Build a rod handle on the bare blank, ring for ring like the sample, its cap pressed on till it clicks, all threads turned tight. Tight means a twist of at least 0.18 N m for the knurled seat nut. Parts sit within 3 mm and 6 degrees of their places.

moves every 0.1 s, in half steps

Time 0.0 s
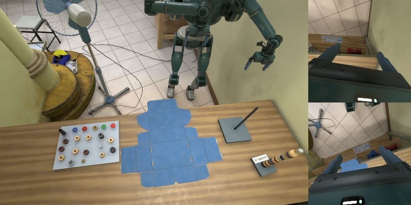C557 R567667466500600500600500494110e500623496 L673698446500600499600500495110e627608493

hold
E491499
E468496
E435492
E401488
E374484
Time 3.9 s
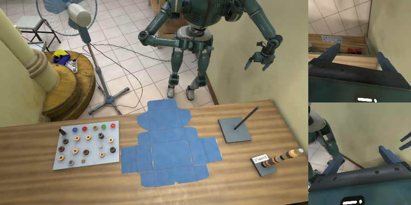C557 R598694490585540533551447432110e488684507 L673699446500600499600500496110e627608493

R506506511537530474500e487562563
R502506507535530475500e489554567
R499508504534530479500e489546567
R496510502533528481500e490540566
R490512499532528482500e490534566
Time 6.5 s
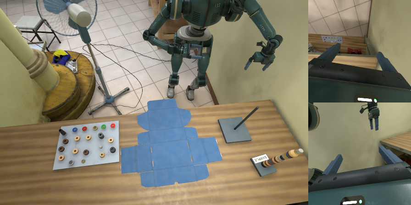C557 R591702491599500485485500401110e493715559 L673698446500600499600500496110e627608493

R499500499e577544536
Re583542533
Re588538530
Re594532524
Re588524519
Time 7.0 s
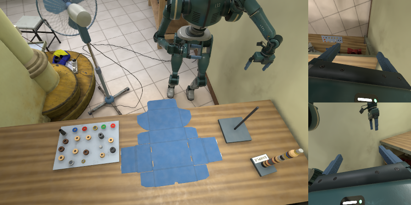C557 R591702491599500485485500401110e516725567 L673698446500600499600500496110e627608493

hold
hold
hold
R500500500
Le513488503
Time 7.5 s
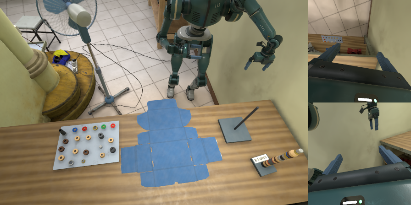C557 R591702491599500485485500401110e522727568 L673698446500600499600500496110e627608493

Le527476508
Le536472511
Le530478508
hold
hold
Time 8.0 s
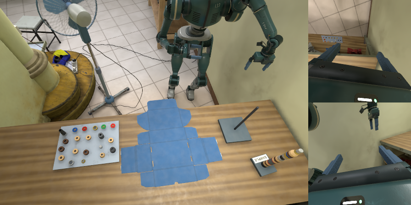C557 R591702491599500485485500401110e521727568 L673698446500600499600500496110e633603495

hold
B502500498
B507498493
B515495485
B525492477
B534489468
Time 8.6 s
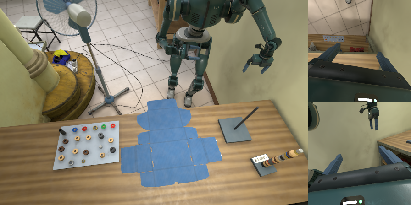C557 R586702486598500481481500402110e520727565 L667698438500600499600500492110e628603488

B541486460
B548483454
B554481448
B559479443
B562477439
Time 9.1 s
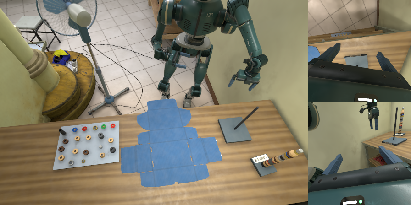C557 R561702464594500465465500406110e509727554 L632699402500600500597500474110e603603458

B565476436
B567475435
B568475433
B567475434
B564476437
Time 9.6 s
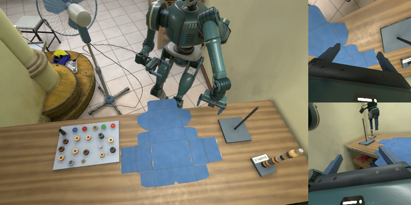C557 R520702441582500443443500418110e492727541 L574699364500600500588500452110e560603426

B561477440
B558479443
B553482448
B547484455
B540486462
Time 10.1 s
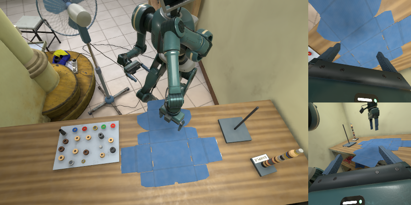C557 R484702431570500428428500430110e475727534 L521699345500600500577500436110e519603408

B532489469
B523493477
B514496485
B506498494
hold
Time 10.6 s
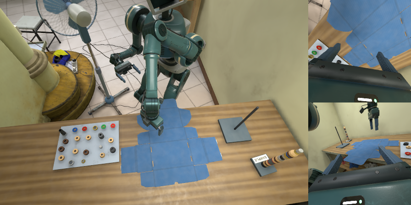C557 R469702429564500423423500436110e469727532 L501699340500600500571500430110e503603403

hold
hold
R500500500500502500500
hold
R500500500
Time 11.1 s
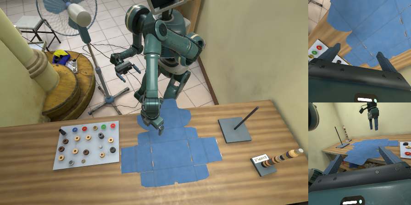C557 R470702429563500423423500437110e470727533 L501698340499600500572500430110e504603404

hold
hold
E507501
E527505
E558510
E592516
